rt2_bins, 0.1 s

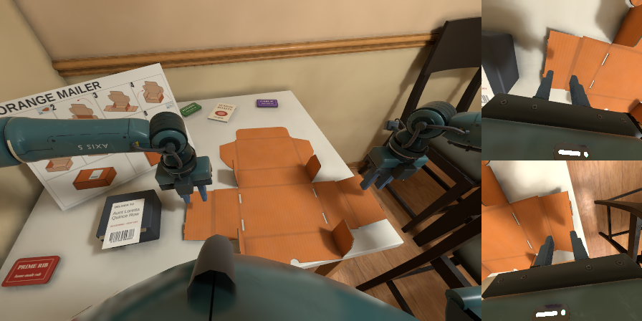R 399 -388 85, 1 7 -100, -1 -100 -7, 33. L 405 78 85, 1 -7 -100, 0 -100 7, 33. Base. Head -6 47. Camera 108 -7 528, 68 -7 -73, -10 -100 0

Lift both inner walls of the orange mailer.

0 128 124 117 129 129 128 134 128 133 117 128 128 128 134 128 128 128 128 128
